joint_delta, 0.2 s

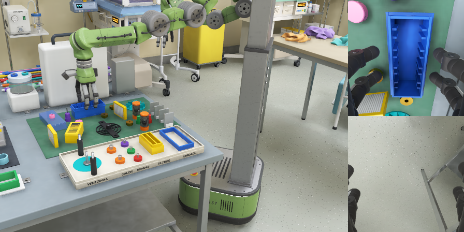R joints 0 -31 82 63 117 152 27, 443 -194 118, 0 0 -100, 1 100 0, 126, tips 18 -74 147, 18 74 147, -18 74 147, -18 -74 147. L joints 47 45 24 20 146 108 -123, 484 634 58, 0 0 -100, 75 -66 0, 67, tips 18 41 147, 18 -41 147, -18 -41 147, -18 41 147. Torso joints 695. Base. Camera -262 1825 650, 27 -86 -43, -95 -31 3

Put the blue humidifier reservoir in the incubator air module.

L499522456497517465518501t500500500i500500500m500500500r500500500 B500500500
